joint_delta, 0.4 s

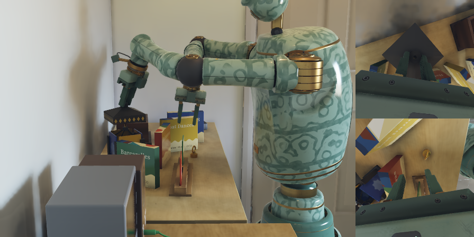R joints 110 55 -105 140 -129 94 -29, 375 -193 905, 14 4 -99, -99 5 -14, 46. L joints 101 -6 -78 62 -138 97 2, 601 -117 996, 32 -22 -92, -58 -82 -1, 25. Torso joints 256. Base. Camera 554 1550 1310, -8 -97 -22, -100 8 0

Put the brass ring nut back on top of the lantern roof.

R406487455464477470533500 L456496484503482459526493
